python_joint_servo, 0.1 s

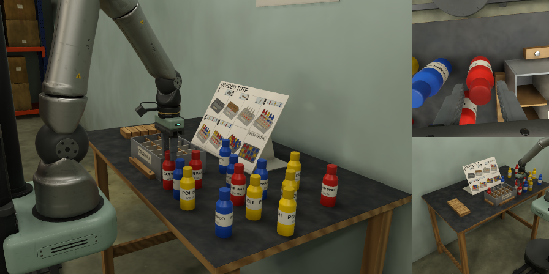R joints 0 7 18 135 -4 38 20, 359 97 112, 0 0 -100, 0 100 0, 42. Torso joints 522. Base. Camera -97 -867 482, 50 82 -28, 86 -52 1
arm.servo_j([0.003, 0.124, 0.315, 2.360, -0.061, 0.668, 0.353])
arm.gripper.move(0.042)
torso.move(0.522)
base.move(0.000, 0.000, 0.000)

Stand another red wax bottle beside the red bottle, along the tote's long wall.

arm.gripper.move(0.002)
